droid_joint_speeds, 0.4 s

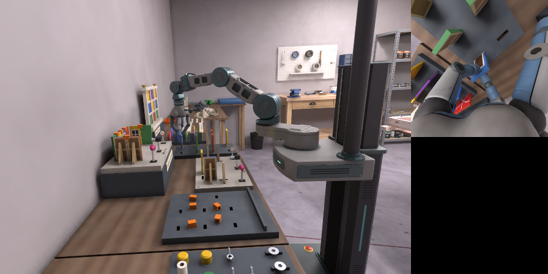R joints 43 -16 51 55 0 74 -32, 635 -350 99, 0 0 -100, 100 7 0, 5, tips 0 -11 158, 124 0 138, 0 13 158, -124 0 138. Torso joints 574. Base. Camera 421 988 402, 5 -97 -24, -100 -4 -5

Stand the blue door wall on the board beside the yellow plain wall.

[-0.03, 0.02, -0.10, -0.04, 0.00, 0.14, 0.01, 1.00, 0.000, 0.059, -0.049, -0.017, 0.000, 0.014, 0.000, -0.090, -0.080, 0.018, 0.000, 0.016, 0.000, 0.000, 0.000, 0.000]
